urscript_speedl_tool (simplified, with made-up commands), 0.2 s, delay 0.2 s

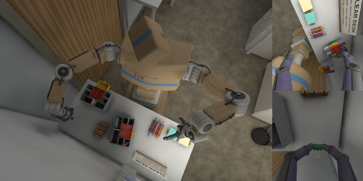R -480 1160 177, 0 100 0, -51 0 -86, 18, tips 0 -17 145, 0 17 146. L 211 932 70, -23 96 16, -66 -3 -75, 126, tips 0 75 146, 0 -74 147. Base. Camera 1316, 0 95 30, 100 0 0

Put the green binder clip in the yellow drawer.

right: speedl(in_tool([0.000, 0.000, 0.001, 0.00, 0.00, 0.00]), a=5)
right: rq_move(249)
right: set_thumb([0.000, 0.000, 0.000])
right: set_index([0.000, 0.000, 0.000])
left: speedl(in_tool([0.000, 0.001, 0.000, -0.01, -0.01, 0.00]), a=5)
left: rq_move(0)
left: set_thumb([0.000, 0.000, 0.000])
left: set_index([0.000, 0.000, 0.000])
set_base([-0.063, 0.245, -0.15])
